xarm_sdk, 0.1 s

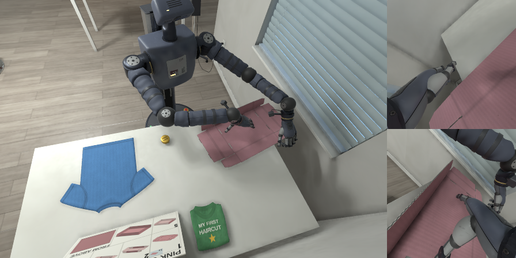R 550 153 812, 0 -3 -100, 11 99 -3, 96, tips 17 -29 115, 25 135 106, 4 142 112, -16 135 107, -36 119 90. L 736 326 794, 0 0 -100, -96 28 0, 0, tips 65 -96 79, 23 -81 105, 5 -84 111, -13 -78 106, -32 -69 91. Base. Camera 856 -404 1677, -42 32 -85, 54 84 5
right.set_servo_cartesian([549.6, 152.9, 811.9, -178.2, 0.1, 173.5])
right.set_gripper_position(850)
right.move_thumb(17.4, -29.2, 115.4)
right.move_index(25.3, 135.0, 106.2)
right.move_middle(4.3, 142.4, 111.8)
right.move_ring(-15.9, 135.0, 107.0)
right.move_little(-36.3, 119.2, 89.7)
left.set_servo_cartesian([736.0, 326.1, 793.5, 180.0, 0.3, -106.2])
left.set_gripper_position(0)
left.move_thumb(64.8, -95.9, 79.4)
left.move_index(23.1, -80.7, 104.8)
left.move_middle(5.0, -84.0, 111.2)
left.move_ring(-13.1, -78.2, 106.0)
left.move_little(-31.6, -68.6, 91.0)
base.move(0.0, 0.0, 0.0)

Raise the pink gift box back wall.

right.set_servo_cartesian([549.7, 152.9, 810.9, -178.2, 0.1, 173.4])
right.move_thumb(17.0, -31.5, 113.4)
right.move_index(25.5, 134.6, 106.4)
right.move_middle(4.3, 142.0, 111.9)
right.move_ring(-15.8, 136.0, 106.0)
right.move_little(-36.7, 120.3, 89.0)
left.set_servo_cartesian([735.8, 326.4, 793.3, 180.0, 0.3, -106.3])
left.move_thumb(64.0, -96.1, 79.5)
left.move_middle(5.0, -83.7, 111.0)
left.move_ring(-13.2, -78.2, 105.7)
left.move_little(-31.4, -68.5, 91.0)
